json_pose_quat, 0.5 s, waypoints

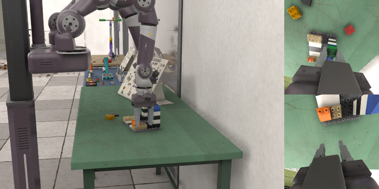R 337 -244 65, -1 0 -100, 100 2 -1, 48. L 425 -22 114, 1 0 -100, 100 2 1, 31. Base. Camera -102 -1500 480, 32 92 -22, 95 -33 0
{"right": {"position": [0.337, -0.244, 0.065], "rotation": [0.004, -0.699, -0.716, 0.003], "gripper": 0.048}, "left": {"position": [0.425, -0.022, 0.114], "rotation": [0.003, 0.701, 0.713, 0.000], "gripper": 0.031}, "base": [0.000, 0.000, 0.000]}

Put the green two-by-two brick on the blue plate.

{"right": {"position": [0.337, -0.244, 0.064]}, "left": {"position": [0.425, -0.022, 0.109], "gripper": 0.000}}
